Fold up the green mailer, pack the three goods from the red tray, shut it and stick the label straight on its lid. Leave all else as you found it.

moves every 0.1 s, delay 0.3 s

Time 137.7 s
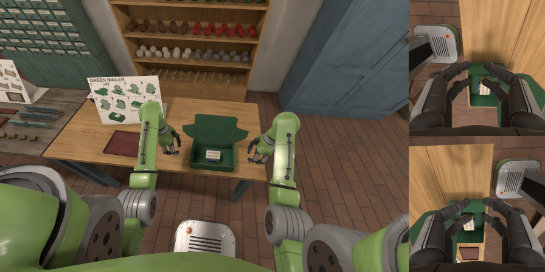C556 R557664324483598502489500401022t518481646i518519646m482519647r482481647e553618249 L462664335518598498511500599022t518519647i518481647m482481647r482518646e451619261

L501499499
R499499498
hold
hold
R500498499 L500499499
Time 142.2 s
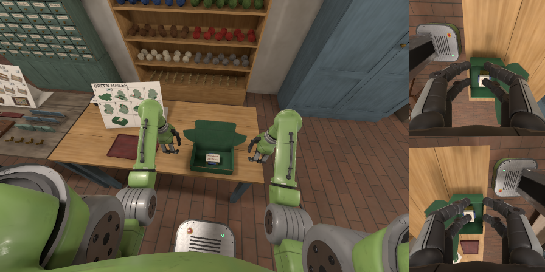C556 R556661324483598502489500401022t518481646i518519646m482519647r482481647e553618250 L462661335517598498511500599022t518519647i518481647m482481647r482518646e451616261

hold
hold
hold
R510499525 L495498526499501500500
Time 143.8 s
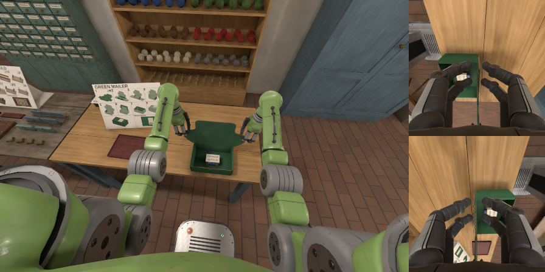C556 R551669355482598500490499401016t518484646i518516647m482516647r482484647e555615279 L474669364517598496513501599015t518516647i518484647m482484647r482515647e455613290

R500499497t500504500i500495500m500494500r500506500 Lt500495500i500506500m500506500r500495500
Rt500504501i500495500m500494500r500506500 Lt500495500i500506500m500506500r500495500
Rt500504500i500495500r500501499 Lt500499500i500501500m500505500r500495500
Rt500505500i500499500m500499499r500501499 Lt500495497i500509495m500507496r500493496
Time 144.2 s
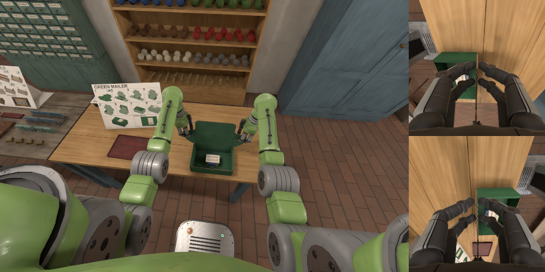C556 R549671355482598500490499401006t518489646i518510647m482510647r482491647e553616277 L476671363517598496513502599002t518509647i518491647m482490647r482510647e456615289

R500500499500502500500t500504498i500494497m500492496r500509496 L500500499500498500500t500489494i500516491m500514492r500486492
R498499494500514500500t500508495i500487493m500485492r500517492 L500499494500486500500t500486493i500521489m500519489r500481489
R496499489500527499500t500512493i500479489m500478489r500523489 L501498488500473501500i500519490
R495499486500532499500t500513493m500478488 L502498485500467501500r500482491
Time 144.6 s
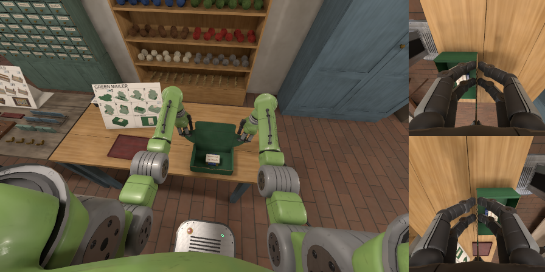C556 R549671355482598501490499401000t518492647i518508647m482508648r482491647e554616278 L476671364518598496513501599000t518508647i518492647m482493648r482508647e456615289

R494498486500533500500i500482491m500478489r500520490 L503498485501466500500
R492499488500534500500 L505499487501465500500
R491500491500535500500 L507500489500465500500
R490500493500535500500 L509500490500465500500
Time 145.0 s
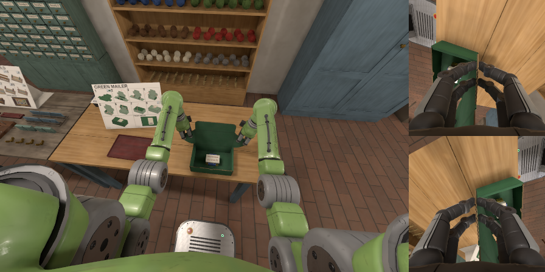C556 R548671352484599506459499409000t518492646i518506646m482508647r482494647e552618271 L476671360517599502480502598000t518507646i518494646m482493646r482507646e456617282

R489500493500535500500 L509500491500465500500
R488499494500534500500 L510499491500466500500
R487499495500534500500 L511498492500466500500
R487499496500534500500 L512499493500466500500
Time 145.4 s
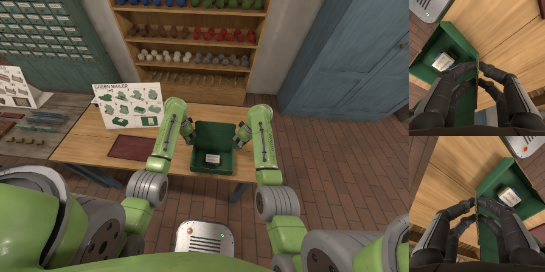C556 R545671348491599514415499447000t518492646i518506646m482507647r482494647e550620263 L479671355512599512429500571000t518507646i518494646m482493646r482507646e457618273

R487499497500533500500 L512499495500467500500
R488499500500531500500 L511499497500469500500
R488500501500530500500t500510495i500487493m500483492r500516492 L511499499500470500500t500490495i500514493m500514493r500486493
R489499502500530500500t500503499i500495498m500494498r500506498e493497509 L511499500501471500500t500496498i500505498m500505498r500495498
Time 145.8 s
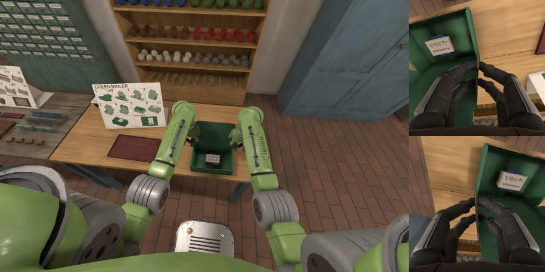C556 R540671347499599517400500495000t518492646i518506646m482507647r482494647e547619260 L483671353505599516404500527000t518507646i518494646m482493646r482507646e459617269

R491499501500525500500t500499500i500501500m500501500r500499500 L510499499501475500500t500501500i500499500m500499500r500501500
R499499499500503500500t500499500i500501500r500499500 L501499498500497500500t500501500m500499500r500501500
R507499497500479500500t500499500i500502500m500502500r500499500 L492499498500521500500t500501500i500498500m500498500r500501500
R512499496500468501500t500498499i500502499m500502499r500498499 L488499498500532499500t500502500i500498500m500498500r500501500
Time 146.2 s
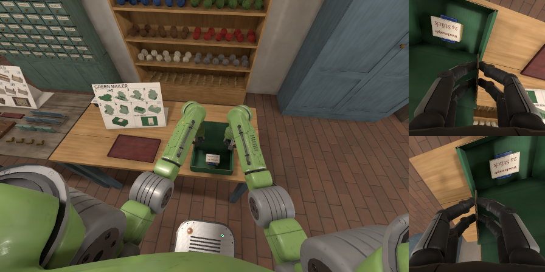C556 R535671347507599515408500538000t518491647i518506646m482508647r482493647e544617261 L487671353497599516401500484000t518508647i518494646m482493646r482508646e462615270

R512499496500466501500t500495499i500506500m500506499r500493499 L488498499500533499500t500505500i500493500m500494500r500505500
R512498498500466500500t500488500i500512501m500511500r500487499 L488498502500533500500t500511499i500488500m500489500r500511500
R512496500500467500500t500487500i500511501m500510500r500489500 L488497503500533500500t500512499i500489500m500490500
R512492500500470500500t500491500 L488492502500530500500t500508499m500493500
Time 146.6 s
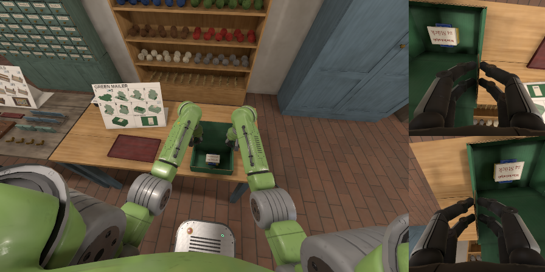C556 R538671347501599516401500510005t518488646i518509646m482510647r482490647e545618260 L485670353502599516401500512005t518512647i518491647m482491646r482511647e460616269

R512485497500475500500t500499500r500498500 L488485499500525500500t500501500
R511474492500483500500t500504500 L488474494500518500500t500498500
R510468488500490500500i500501500 L488467490500510500500
R506477490 L492477492500504500500
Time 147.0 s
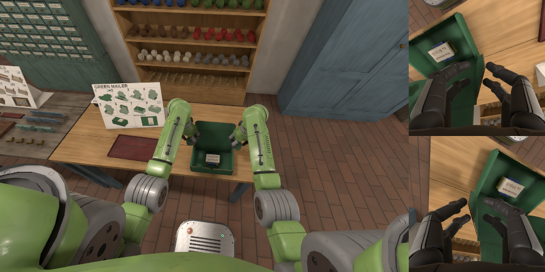C556 R543668346494599515407500464029t518475646i518520647m482520647r482479647e548619260 L480668353510599514417501555028t518524646i518480646m482480647r482520647e458617270

R502491495
L500499500
L500500501
hold
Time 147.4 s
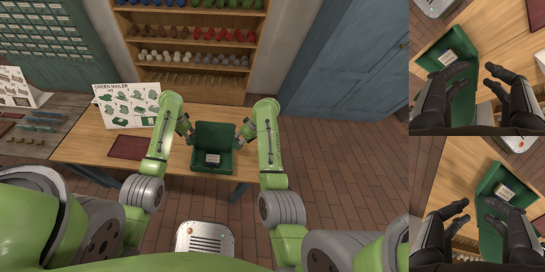C556 R546658343492599515412500452026t518479646i518521647m482521647r482479647e550615260 L476658351512599513425501566027t518522646i518479647m482479647r482521647e456613269

hold
L500499497
hold
hold
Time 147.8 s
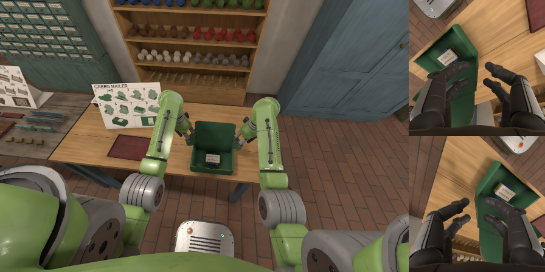C556 R546658343492599514412499452026t518479646i518521647m482521647r482479647e550615259 L476658351512599512425501566027t518522646i518479647m482479647r482521647e456613269

hold
hold
R502496506499486498500t500502500i500496499m500497499r500503499 L495498498499501498500t500506500i500494500m500493500r500506500
R503492512498472496500t500505499i500491498m500492498r500508498 L491497496497501496500t500511500i500488500m500488500r500512500e496500502
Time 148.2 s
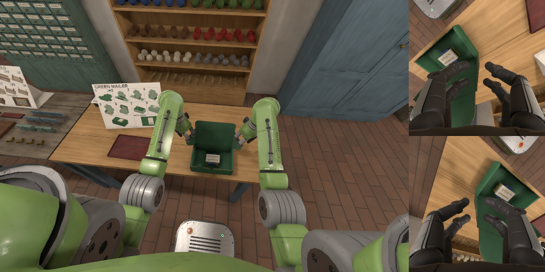C556 R546658343492599514412500452026t518479646i518521647m482521647r482479647e550615260 L476658351512599512425501566027t518522646i518479647m482479647r482521647e456613269

R503490515497466495500t500501500i500497500m500498500r500502500 L489496496497500496500t500515500i500484500m500484500r500516500
R504490515497466495500i500503501m500502501r500498501 L489496497497500496500t500517500i500482500m500482500r500518500
R504489515497467495500t500498501 L489496496497500495500t500517500i500481500m500482500r500519500
R502490513497468495500 L490497496497500495500t500517500i500481500m500481500r500519500
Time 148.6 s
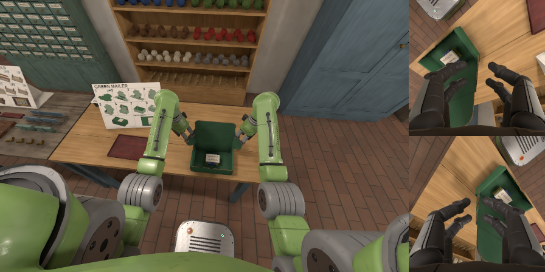C556 R547656347492599510428501431018t518482646i518516646m482516645r482483645e550613264 L473657350515598510426505567042t518530646i518471647m482471647r482529647e455612269

R496490511498472495500t500499500i500501500 L490497496497501496500t500517501i500482500m500482500r500518500
R488490510499477496500 L490496496497501496500t500516500i500482499m500482499r500518499
R477491508499485498500 L489496495497500496500t500513500i500486499m500486499r500514499
R465492506500492499500 L489496496497500496500t500508499
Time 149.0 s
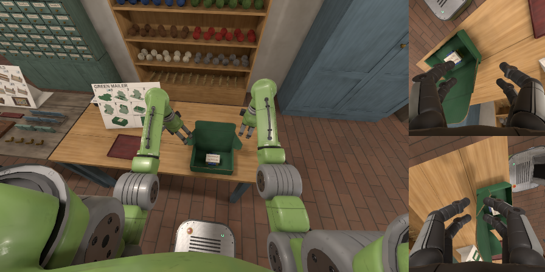C556 R548652353497600502470501405024t518480647i518520647m482519647r482480647e550609276 L469656349522597505426513566087t518552647i518448647m482449647r482552647e452611269

R457495505 L490497496497500496500t500504500i500497500r500503500
R453498504500499500500 L490497496497501496500m500499500
R451499504 L490497496497501495500
R454499504t500502500i500497500m500497500r500503500 L490497496497500496500
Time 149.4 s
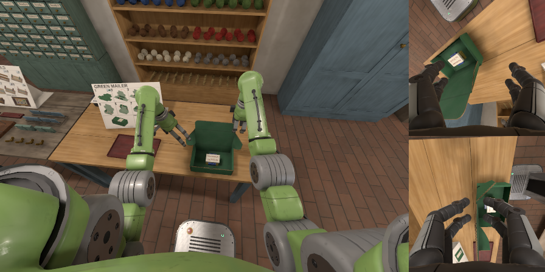C556 R537648357500600500489500401024t518480646i518520647m482519647r482480647e545605281 L465654348528596501428521566119t518568647i518432646m482433646r482568647e450609271

R471499502t500505500i500495500m500495500r500505500 L494497497
Ri500495500m500495500r500505500 L499498498500500499500
Rt500505500i500495500m500495500r500505500
Rt500505500i500495500m500495500r500505500
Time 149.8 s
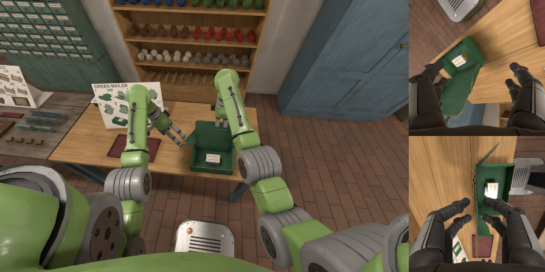C556 R517648359500600500490500401022t518481646i518518647m482518647r482481647e537602285 L461653346534594497430528565120t518569647i518432646m482432646r482568647e448606272

Rt500505500i500495500m500495500r500505500
Rt500505500i500495500m500495500r500505500
Rt500505500i500494500m500495500r500506500
Rt500505500i500494500m500495500r500506500
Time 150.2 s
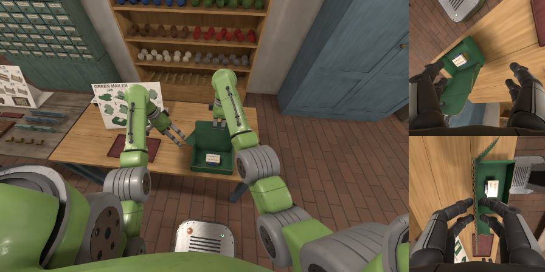C556 R516648359500600500490500401009t518488646i518512647m482512647r482488647e535601286 L461653346535594497430528565120t518569647i518432647m482432646r482568647e448606272

Rt500501499i500498499m500498499r500502499
Rt500510495i500484492m500484492r500515492
Rt500520488i500471481m500471481r500529481
Rt500526484i500463474m500463474r500537474
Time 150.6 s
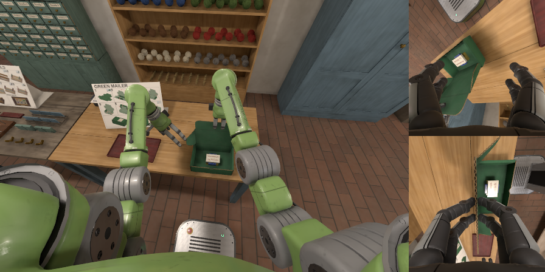C556 R516648359500600500490500401000t518492647i518508648m482509647r482492647e535601285 L461653346535594497430528565120t518569647i518432647m482432646r482568647e448606272

Rm500465475
Ri500465475r500535475
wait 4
R501498499 L501499499
hold
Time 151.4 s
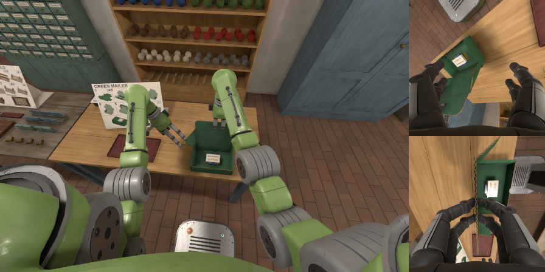C556 R516648359500600500490500401000t518494645i518506646m482506646r482494646e535602285 L461653346535594497430528565120t518569647i518432647m482432646r482568647e448606272

hold
R501499498 L501499499
hold
R501499497502500500500
R500500493511500499500
R499501488521500498500
R499502485525500497500
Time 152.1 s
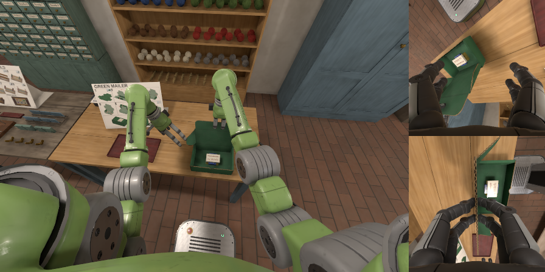C556 R517648359500600500490500401000t518494645i518506646m482506646r482494646e535601285 L461653346535594497430528565120t518569647i518432647m482432646r482568647e448606272

R500503484525500497500
R500504486526500497500
R499506488526500497500
R499508489526500497500m500466477
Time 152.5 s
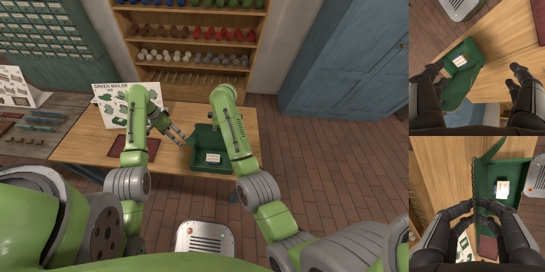C556 R516649356503597525490525404000t518494646i518506646m482506645r482494646e537614270 L461653346535594497430528565120t518569647i518432647m482432646r482568647e448606272

R500510490526500498500
R500513490526500497500i500466477m500467478
R501515491526500497500
R501516493526500497500
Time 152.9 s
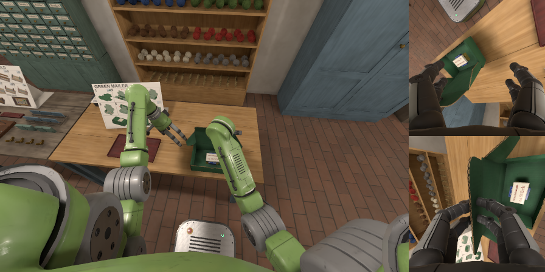C556 R516650352506580559492560420000t518493646i518505645m482505645r482493646e541629250 L461653347535594497430528565120t518569647i518432647m482432646r482568647e448606273

R501517494526500497500 L501500500
R501518495525500497500
R501520496523500497500t500520488i500474485m500475485r500529482
R500521497517500498500t500507497i500491496m500491496r500511495
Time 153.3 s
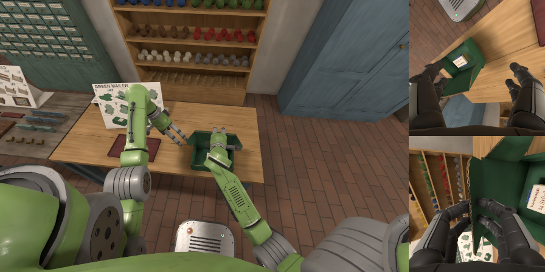C556 R516653349510547588495588453000t518493646i518505645m482505645r482493646e549638232 L461653347535594497430528565120t518569647i518432647m482432646r482568647e448606274

R499521496510500499500t500499500i500501500m500501500r500500501
R499520497504500500500t500499500i500501500m500501500r500499500
R500521498t500501500r500501500
R500520500t500501499i500501500m500501500r500502499
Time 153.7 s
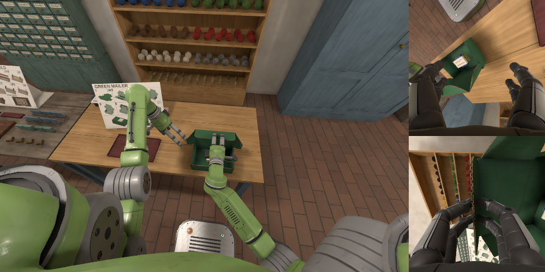C556 R515658347511519598498598481000t518491646i518505645m482505645r482491647e554643224 L461653347535594497430528565120t518569647i518432647m482432646r482568647e448606274

R500520500499500500500t500500499i500503500m500503500r500501499
R500520501t500494498i500510500m500510500r500494498
R501520503t500499499i500505501m500506501r500500498
R501519504t500496499i500508501m500509501r500496498
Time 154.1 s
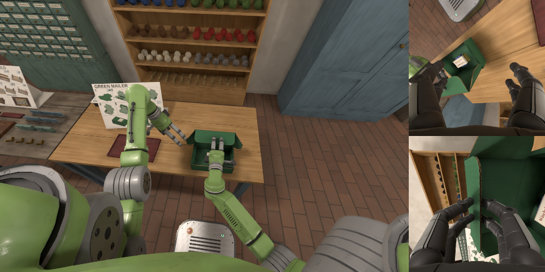C556 R515665346510516598498599484004t519488647i518507646m482507645r482487648e555644224 L461653347535594497430528565120t518569647i518432647m482432646r482568647e448606273

R501519505t500497499i500506501m500506501r500499498
R501518506t500491499i500511501m500510501r500494498
R501515505t500486498i500514500m500513500r500490497
R501502495t500481498i500517500m500517500r500485497
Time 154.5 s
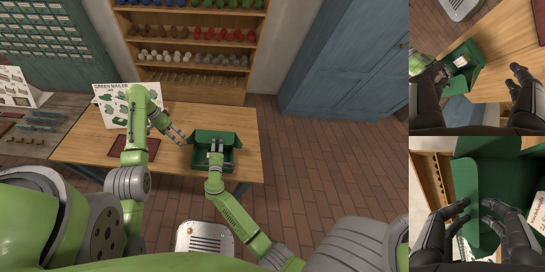C556 R515672347510516598499599484020t519480647i518515646m482516646r482478647e554645225 L461653347535594497430528565120t518569647i518432647m482432646r482568647e448606273

R500489482t500493499i500505499m500505500r500496498
R500482472t500494500i500505500m500505500r500495500
R502480469t500496501i500508500m500508500r500493500
R504481470499502503500t500492501i500514500m500514500r500486500
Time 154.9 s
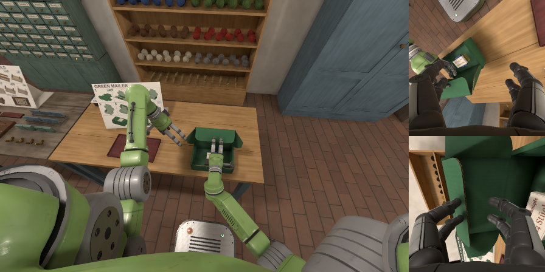C556 R515674346510517598498599483054t519462645i518531647m482531646r482463644e553646225 L461653347535594497430528565120t518569647i518432647m482432646r482568647e448606273

R506482474496504507500t500489501i500517500m500517500r500484500
R507484484492507514500t500486501i500518500m500518500r500486502
R509486493488511520500t500485501i500518500m500518500r500488502
R510488499486513523500t500486501i500518500m500518500r500487502
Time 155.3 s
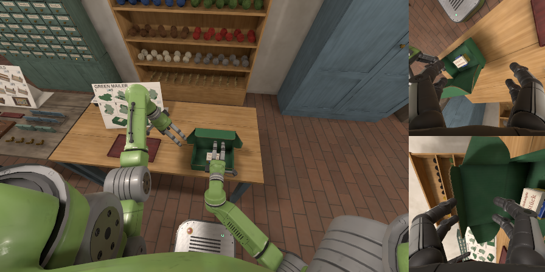C556 R516666334511519598495598481070t519455646i518541647m482541647r482453645e561643218 L461653347535594497430528565120t518569647i518432647m482432646r482568647e448606273

R510488500485513524500t500489500
R510488500484513525500t500492500r500495500
R510488500484513525500t500496499
R511488501485513525500t500500499
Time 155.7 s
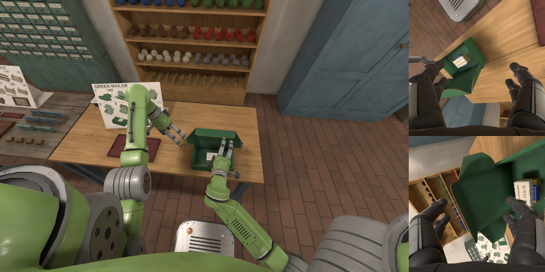C556 R520661331517540590463587468112t519436647i518564647m482564647r482434647e562641217 L461653347535594497430528565120t518569647i518432647m482432646r482568647e448606273

R511488501485513525500t500501500
R511488501484513525500
R511488500484513525500
R512489500485512525500
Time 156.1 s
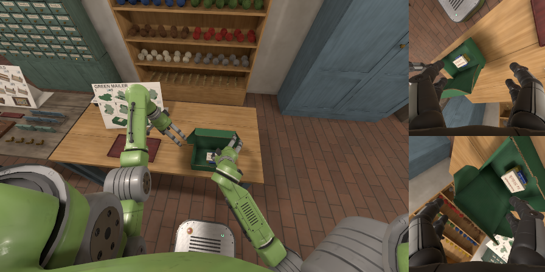C556 R525656331512565575428558461120t519432646i518568647m482567647r482432647e556638220 L461653347535594497430528565120t518569647i518432647m482432646r482568647e448606273

R512489500485512525500
R512489500484513525500
R512489501484513525500
R512489501485512525500
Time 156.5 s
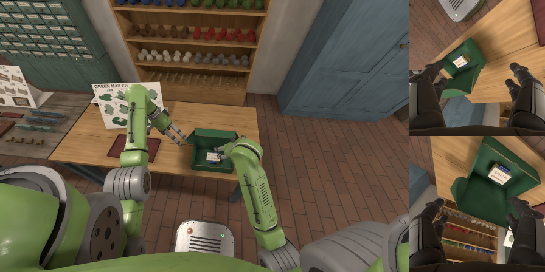C556 R529653331499581559408523467120t519432647i518568647m482568647r482432647e550635227 L461653347535594497430528565120t518569647i518432647m482432646r482568647e448606273

R511490500486511524500
R506493499491507515500
hold
hold
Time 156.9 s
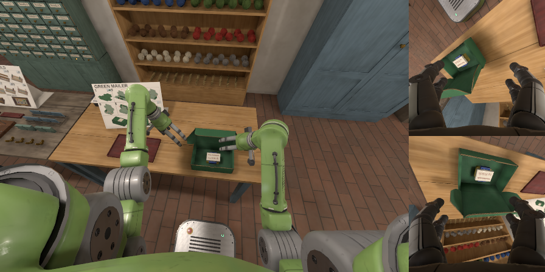C556 R534648331473588539404476488120t519432647i518568647m482568647r482432647e549628236 L461653347535594497430528565120t518569647i518432647m482432646r482568647e448606273

R499500499500500500500
R500500499
R501500501499501501500i500501500m500501500r500499500 L502499500499498500500i500499500m500499500r500501500
R504503511495503503500 L511499505496489498500e501503506
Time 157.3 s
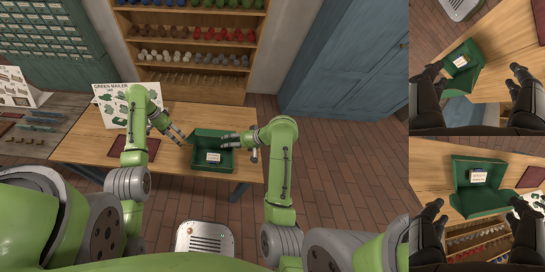C556 R535647331467587536406467493120t519432647i518568647m482568647r482432647e550625239 L461653347535594497430528565120t518569647i518432647m482432646r482568647e448606273

R508506521491506506500t500499500i500502500m500502500r500499500 L521499510493478496500t500501500i500499500r500501500e503507509
R510507526489507507500r500499500 L526500513491473495500e504506509
R510507526488508507500t500498500m500502500r500499500 L527500513491472494500t500501500i500499500m500499500r500501500e504505507
R510507525489508507500i500501500m500501500r500499500 L526499512491473494500t500501500i500499500e504504505
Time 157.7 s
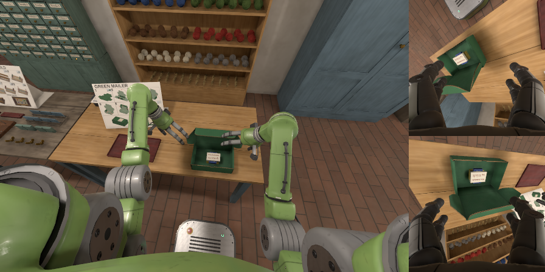C556 R536647335465588532407464498121t519432647i518569647m482569647r482431647e551624243 L464653349537593497423532556121t518569647i518431646m482431646r482569647e448606274

R509507523490507507500m500501500r500499500 L525500510492474494500t500501500i500499500m500499500r500501500e505503504
R506509519491506506500t500499500e508495529 L523503509493478495500e505501502
R503512515493505505500 L519508507495483496500
R500516511496503503500 L515512505497488498500
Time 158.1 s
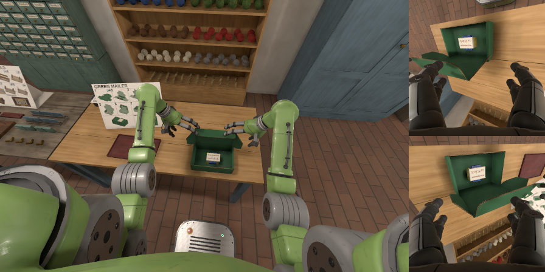C556 R540651344459589522411456514125t519430647i518570647m482571647r482430647e553619257 L474653353544590500412543521124t518570647i518430646m482430646r482570647e450609276

R497518508498502501500 L511516503498493499500
R494520504 L509519501
R493519502 L507519501
R495512500 L504512500
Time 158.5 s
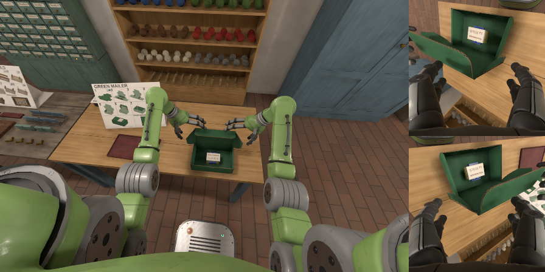C556 R541657352454587514416452525126t519428647i518571647m482571647r482429647e556617268 L484657357548588505413548491125t518571647i518429646m482430646r482571647e452610277

hold
hold
hold
R500500499
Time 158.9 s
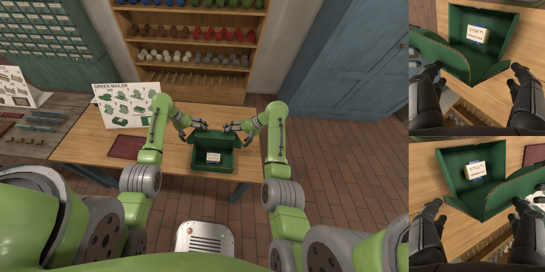C556 R539664353454587514416452526126t519428647i518572647m482571647r482429647e555620268 L486664358548587505413549490126t518571647i518429646m482430646r482571647e453613278

Li500500501
R499500499
R499501499 L499500499
hold
Ri500498500
L500499499i500502500
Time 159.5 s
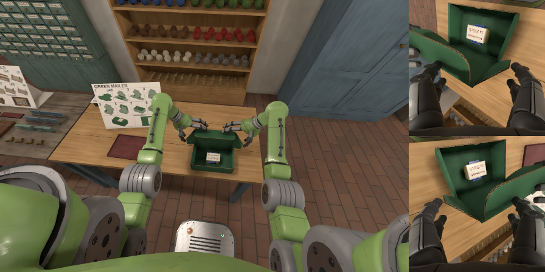C556 R539664353454587514416452526126t519428647i518572646m482571647r482429647e555620268 L486664358548587505413548490126t518571647i518428647m482430646r482571647e453613278

hold
R499499499t500503500i500497501m500499500r500501500 L501499499t500496500i500504500m500503501r500497500
R497499499t500507502i500488504m500490503r500511503 L502500498t500493502i500509503m500512503r500489503
R496500499m500490503r500510503 L503500498
R496500499t500505501m500491502r500509502 L503500498t500495501i500509502m500509502r500492502
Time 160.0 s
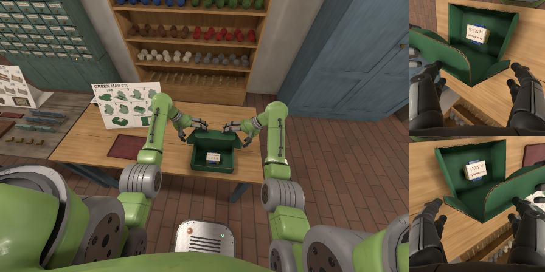C556 R538664353454587514417451526126t519429647i518572646m482571647r482429647e555620268 L486664358548587505413548490125t518571647i518429647m482430646r482570647e453613278

R496500498i500492502 L503500498
R496500499t500502500i500493501m500497500r500503500 L504500498t500497500i500506501m500504500r500496500
R496501499t500504500i500492500m500496500r500504500 L504500498t500495500i500507501m500506500r500495500
R496501499500501500500t500506500i500491500m500494500r500506500 L504500498m500504500
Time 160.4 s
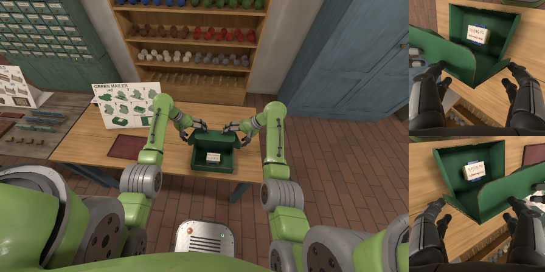C556 R537664353454587514417451526113t519435648i518564649m482561649r482439649e555620268 L487664358548587505413548491111t518564648i518437649m482441649r482560649e453613278

R496501498t500504500i500494500m500497500r500503500 L503500498t500496500i500504500m500503500r500497500
R496500498t500504500i500494500m500497499r500503499 L503500498t500496499i500505499m500503499r500497499
R496501498t500504500i500495500m500497499r500503499 L504500498t500496500m500504499r500496499
R496501499t500505500i500495500m500497499r500503499 L504501497t500495500i500505499m500504499r500496499
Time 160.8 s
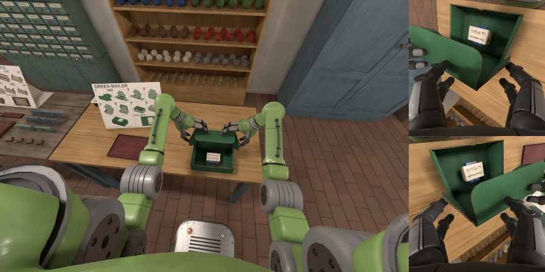C556 R535664353453587515417451527102t519439648i518557649m482556649r482445649e554621268 L489664358548587505413548490101t518560648i518442649m482446649r482555649e453614277

R496502498t500506499i500494499m500496499r500504499 L503501497t500494500i500506500m500505499r500495499
R496503498t500506499i500493499m500496499r500504499 L503502497t500493499i500506499m500505499r500495499
R496503497t500507499i500492499m500495499r500505499 L502502496t500492499i500507499m500505499r500495499
R496503495t500507500i500491500m500495499r500506499 L502502495t500492499i500508499m500506499r500494499
